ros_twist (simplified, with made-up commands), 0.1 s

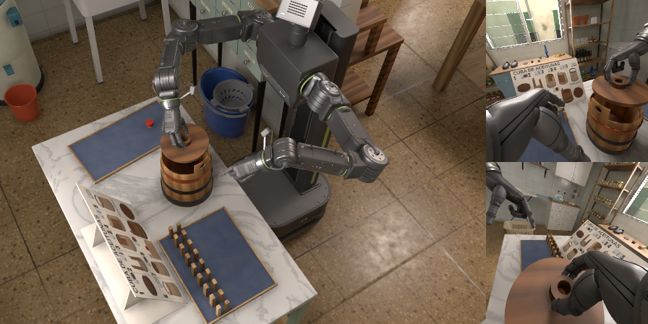R 563 111 276, -27 26 -93, 69 72 0, 36, tips 12 12 105, 19 61 105, 5 61 105, -8 35 48, -18 34 43. L 482 299 291, 1 -54 -84, -100 -2 0, 61, tips 13 11 103, 13 -89 104, 5 -36 63, -9 -34 55, -18 -33 50. Base. Camera 1010 1063 1637, -34 -47 -82, -85 52 6

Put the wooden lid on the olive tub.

right_twist: {linear: {x: 0.002, y: 0.006, z: -0.031}, angular: {x: 0.13, y: -0.03, z: 0.00}}
right_gripper: {position: 0.021}
right_thumb: {thumb_x: 0.000, thumb_y: 0.000, thumb_z: 0.000}
right_index: {index_x: 0.000, index_y: 0.000, index_z: 0.000}
right_middle: {middle_x: 0.000, middle_y: 0.000, middle_z: 0.000}
right_ring: {ring_x: 0.000, ring_y: 0.000, ring_z: 0.000}
right_little: {little_x: 0.000, little_y: 0.000, little_z: 0.000}
left_twist: {linear: {x: 0.000, y: 0.000, z: 0.000}, angular: {x: 0.00, y: 0.00, z: 0.00}}
left_gripper: {position: 0.061}
left_thumb: {thumb_x: 0.000, thumb_y: 0.000, thumb_z: 0.000}
left_index: {index_x: 0.000, index_y: 0.000, index_z: 0.000}
left_middle: {middle_x: 0.000, middle_y: 0.000, middle_z: 0.000}
left_ring: {ring_x: 0.000, ring_y: 0.000, ring_z: 0.000}
left_little: {little_x: 0.000, little_y: 0.000, little_z: 0.000}
cmd_vel: {linear: {x: 0.000, y: 0.000}, angular: {z: 0.00}}
